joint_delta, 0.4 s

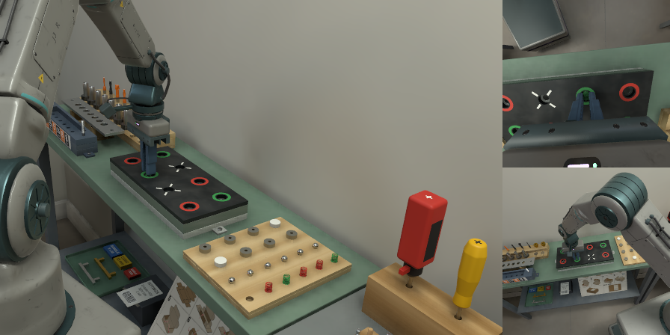R joints -40 43 -11 94 11 44 37, 531 289 61, 0 0 -100, 23 97 0, 11. Torso joints 530. Base. Camera -146 -526 552, 72 56 -42, 64 -77 6

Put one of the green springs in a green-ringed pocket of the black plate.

R505500501501501496495496 B500500500
